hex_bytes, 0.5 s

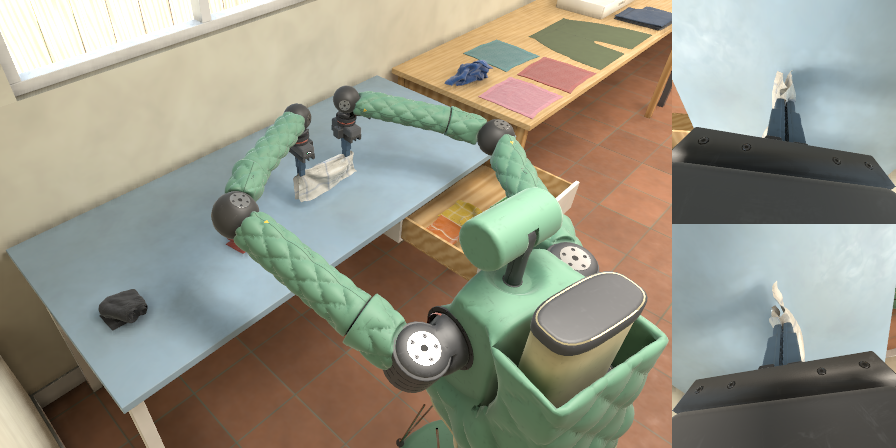R 26 1075 1612, 0 100 0, 59 0 -80, 2. L -128 1076 1498, 1 100 1, -60 0 80, 2. Base. Camera 2031, -1 66 75, 100 1 0

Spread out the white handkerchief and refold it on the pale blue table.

85B68D81780B7F47C6FE97B995081B80D7FE7C6FFF800800800
